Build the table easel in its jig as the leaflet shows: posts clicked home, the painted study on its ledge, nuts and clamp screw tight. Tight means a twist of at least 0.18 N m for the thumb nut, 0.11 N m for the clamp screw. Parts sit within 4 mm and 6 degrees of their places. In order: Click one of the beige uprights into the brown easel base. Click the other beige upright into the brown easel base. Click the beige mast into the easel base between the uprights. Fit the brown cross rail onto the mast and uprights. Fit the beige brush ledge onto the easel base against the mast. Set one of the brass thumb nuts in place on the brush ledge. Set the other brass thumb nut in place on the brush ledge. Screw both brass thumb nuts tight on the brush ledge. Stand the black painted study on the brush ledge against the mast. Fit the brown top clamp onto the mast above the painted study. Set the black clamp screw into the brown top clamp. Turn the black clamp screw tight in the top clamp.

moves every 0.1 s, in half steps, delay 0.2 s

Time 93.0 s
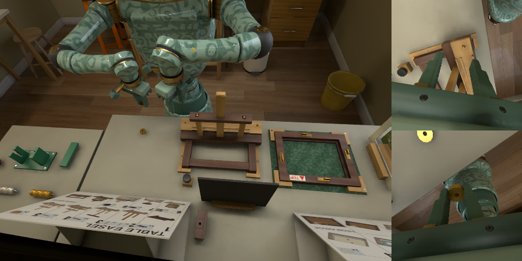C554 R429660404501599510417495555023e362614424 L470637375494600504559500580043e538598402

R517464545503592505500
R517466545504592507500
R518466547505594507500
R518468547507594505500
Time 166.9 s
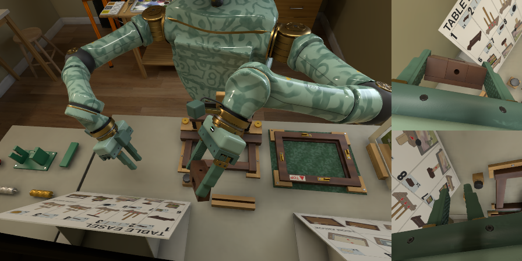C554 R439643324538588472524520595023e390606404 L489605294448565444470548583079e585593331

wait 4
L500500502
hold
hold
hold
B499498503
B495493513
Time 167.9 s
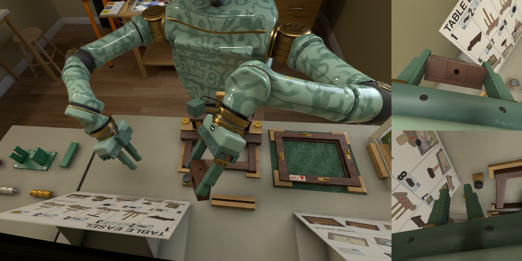C554 R439643324538588472524520595023e390606404 L489605294448565444470547583079e585592331

L500498502 B489486528
B484479543
B480472556
B477466566
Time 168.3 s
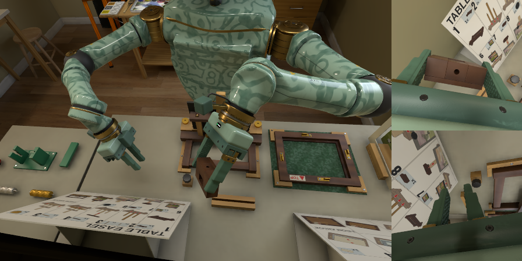C554 R443643324539588474519520596023e390606402 L495605296451565442466547581079e588592336

B475463572
B474461575
B474461576
B474463573
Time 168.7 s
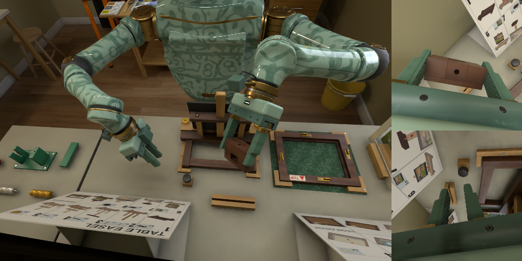C554 R460643327544588483497520598023e391606391 L516605311465565433449547572079e599592373

B476467566
B480471556
B484477545
B489484531
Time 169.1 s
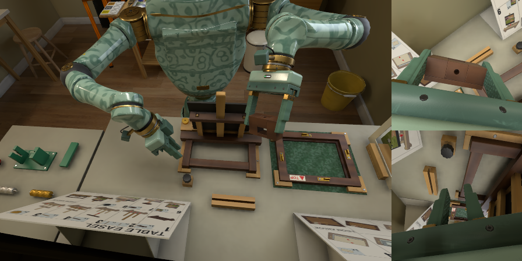C554 R473642333546588491480520596023e393606384 L531604327478565427437548562079e602592398

B494492516
hold
hold
hold
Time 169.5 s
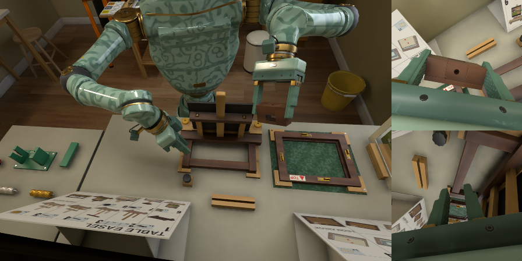C554 R478642335547588495473520594023e395606379 L536604334483565426433548557079e601592414

hold
L489490506493498505500
L478482511484494513500
L463468518473488526500
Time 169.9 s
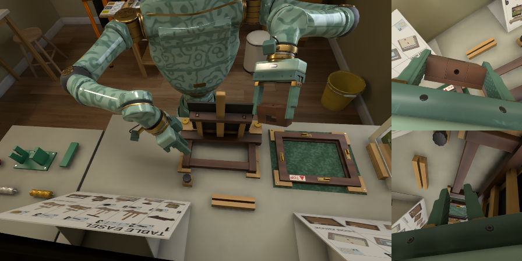C554 R478643335547588495473520594023e395606379 L536604334483565426433548557079e601592414

L448456525460484536500
L437448531452482546500
L430448536449482553500
L430454538450484557500
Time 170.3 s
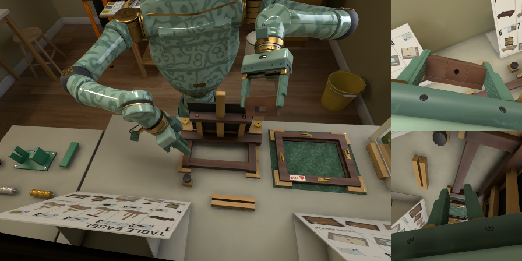C554 R478643335547588495473520594023e395606379 L528598337480543412419543539079e602595414

L431462542450486557500
L436476547451488553500
L442488548458490545500
L457498541470494533500
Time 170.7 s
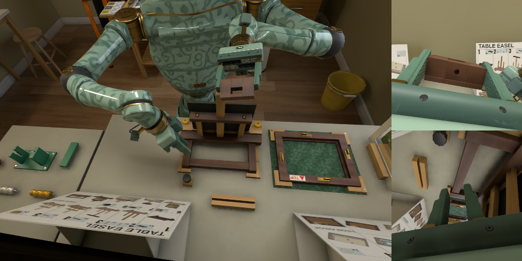C554 R478643335547588495473520594023e395606379 L514589346482502402403518518079e594606407

L473504528480496520500
L487504515e480518494
hold
hold
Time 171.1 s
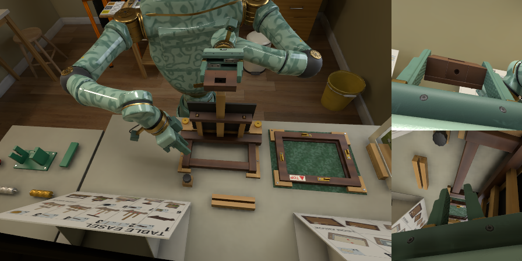C554 R478643335547588495473520594023e395606379 L506589353488479403401500512079e582621401

hold
hold
L502508502498500500500
L505516503
L507526505498500500500
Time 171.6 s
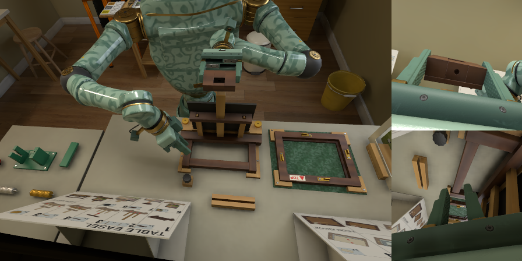C554 R478643335547588495473520594023e395606379 L505589353488479403401500512079e581621401

L505530507498498500500
L504530507e505514507
L501528506
L501530506
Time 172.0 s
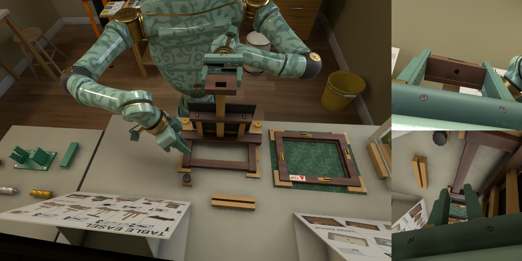C554 R478643335547588495473520594023e395606379 L507595354489477403401500511079e583625403

L502538508
L502548510
L500554510e507524515
L500548510
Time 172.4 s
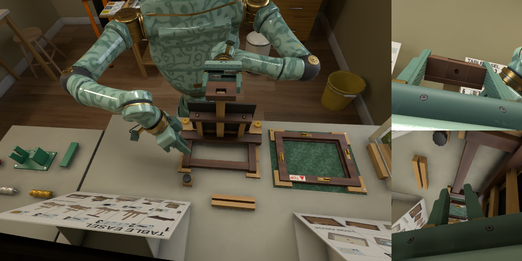C554 R478643335547588495473520594023e395606379 L507601355489477403401500511079e584628405

L502534508
L501518504
hold
hold
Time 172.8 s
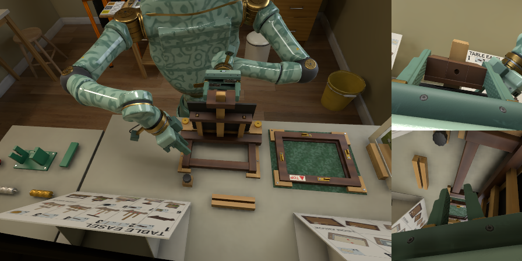C554 R478643335547588495473520594023e395606380 L507611357489477403401500511079e585632407

hold
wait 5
L500502502
L500506502
L500508502
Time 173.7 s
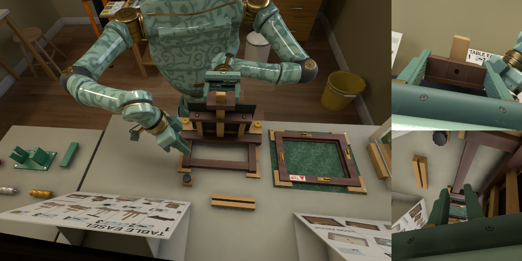C554 R478643335547588495473520594023e395606380 L507612357489477403401500511079e585633408

L501510504
L501510504
L501508504
L500508502
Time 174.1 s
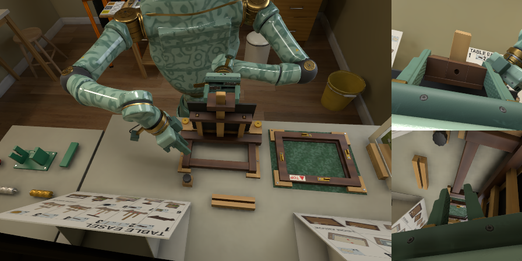C554 R478643335547588495473520594023e395606380 L507614357489477403401500511079e585634409

L500510502
L500498502
hold
hold
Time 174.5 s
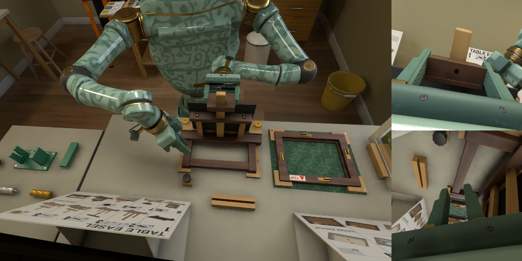C554 R478642335547588494473520594023e395606380 L507614357489476404401500511079e585634409

L500500500
hold
hold
L500500502500500500518
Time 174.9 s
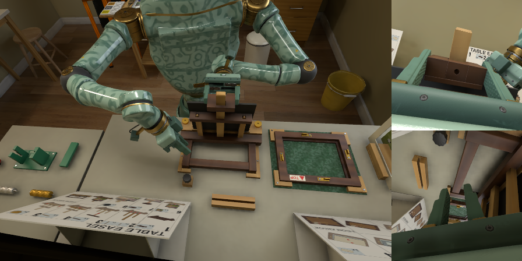C554 R478643335547588495473520594023e395606379 L507614357489477403401500511079e585635409

hold
hold
L500498500
hold
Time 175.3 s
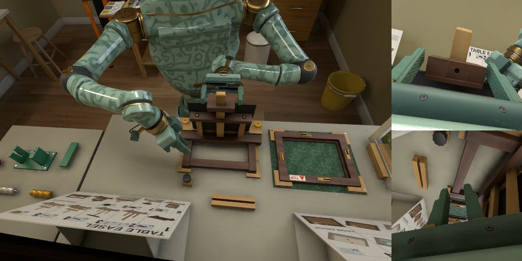C554 R478643335547588495473520594023e395606379 L507615357489477403401500511097e585635409

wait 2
R499508494497490507524 L502502520
R499520484493476518500 L504508538
R498534472490460531500 L507510545
R497542464486446544500 L506508542e502516512
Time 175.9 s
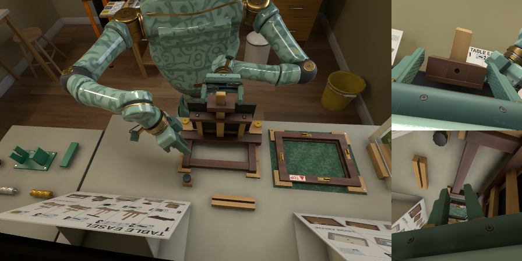C554 R478644334544590496468520592041e398606378 L507615359489477403401500511097e585637410

R494544462487444547500 L503504526
R493540465491448547500
R493530473495460538500 L500500502
R496520480498472529500
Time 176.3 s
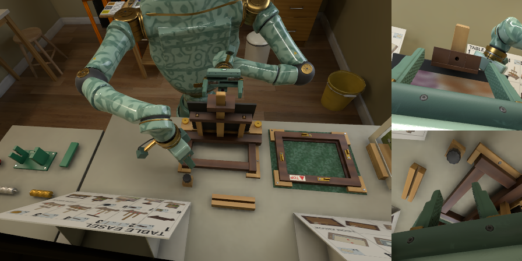C554 R477651328521598500436514576047e411605375 L508616366489477403401500511097e585639412

R498508490497486515500
hold
hold
hold
